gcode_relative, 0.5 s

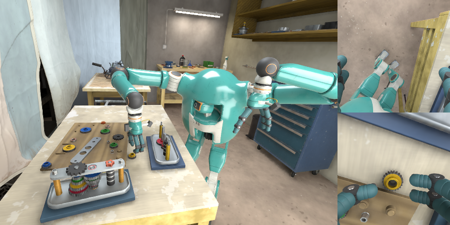R 499 -228 43, 0 0 -100, 53 85 1, 40, tips 0 -29 130, 12 28 131, -12 28 131. L 358 231 218, 0 0 -100, 69 -73 0, 126, tips 0 75 145, 12 -74 147, -12 -74 147. Base. Camera 1079 185 503, -85 -38 -36, -43 90 7

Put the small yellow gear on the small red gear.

T1 G91 G1 X6.6 Y-7.5 Z-9.0 A0.3 B-0.2 C-7.0 S39.9
